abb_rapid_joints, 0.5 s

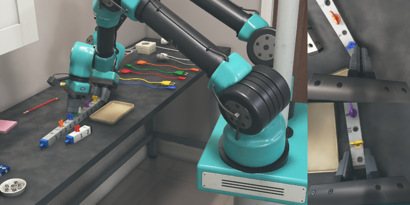R joints 10 53 90 29 41 62, 638 -233 24, 5 62 -78, 100 -9 0, 25. L joints -28 63 96 -58 43 125, 661 -58 56, 21 23 -95, 74 -67 0, 2. Camera -85 1251 714, 30 -87 -40, -95 -31 -3
T_ROB_R: MoveAbsJ [9.6,53.2,89.8,29.5,41.0,62.0], vmax, fine, tool0;
T_ROB_R: g_MoveTo 24.8;
T_ROB_L: MoveAbsJ [-28.1,63.5,95.7,-58.1,42.6,125.2], vmax, fine, tool0;
T_ROB_L: g_MoveTo 2.0;

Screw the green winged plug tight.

T_ROB_R: MoveAbsJ [9.7,53.3,89.7,29.8,41.2,61.6], vmax, fine, tool0;
T_ROB_R: g_MoveTo 0.0;
T_ROB_L: MoveAbsJ [-23.4,59.2,104.9,-77.0,22.5,84.2], vmax, fine, tool0;
T_ROB_L: g_MoveTo 0.0;
